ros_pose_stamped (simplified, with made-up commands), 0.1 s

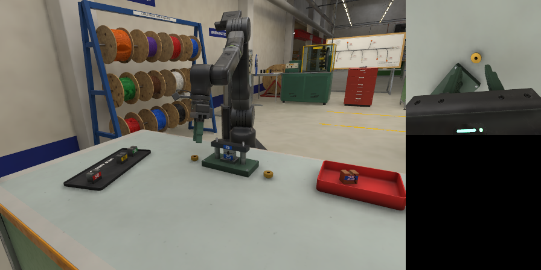R 478 -270 1001, 21 -14 -97, -97 -15 -19, 44. Base. Camera 1241 -298 1257, -95 6 -30, 8 100 -5
pose: {position: {x: 0.4775, y: -0.2698, z: 1.0006}, orientation: {x: -0.748, y: 0.652, z: -0.126, w: 0.018}}
gripper: {position: 0.0437}
base: {forward: 0.0000, left: 0.0000, turn_left: 0.000}

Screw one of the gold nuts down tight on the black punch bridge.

pose: {position: {x: 0.4749, y: -0.2716, z: 0.9807}, orientation: {x: -0.798, y: 0.582, z: -0.157, w: 0.006}}
base: {forward: 0.0001, left: 0.0002, turn_left: 0.000}
